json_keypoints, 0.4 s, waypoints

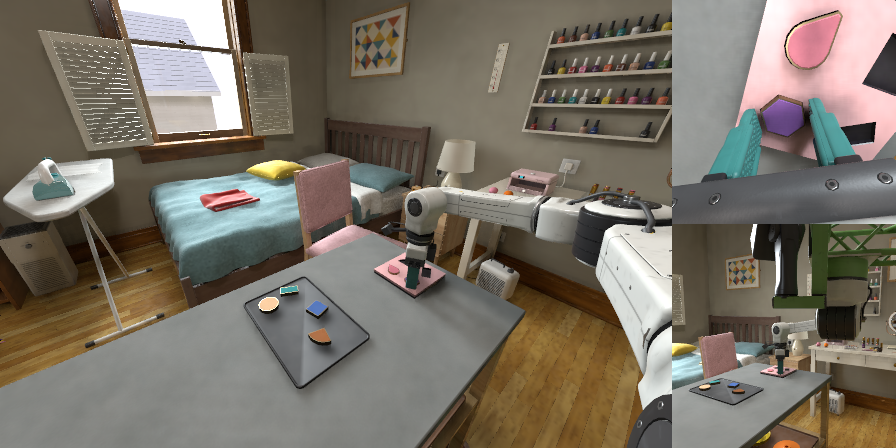R 594 -500 27, 0 0 -100, 15 -99 0, 47. Base. Camera 488 115 482, 45 -78 -44, -87 -50 0
{"arm": {"points": [593.8, -500.3, 146.5, 588.9, -467.0, 26.5, 598.8, -533.5, 26.5]}, "base": [0.0, 0.0, 0.000]}

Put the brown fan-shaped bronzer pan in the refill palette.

{"arm": {"points": [594.2, -499.0, 160.2, 589.5, -465.6, 40.2, 599.4, -532.2, 40.2]}, "base": [0.0, -0.1, 0.000]}
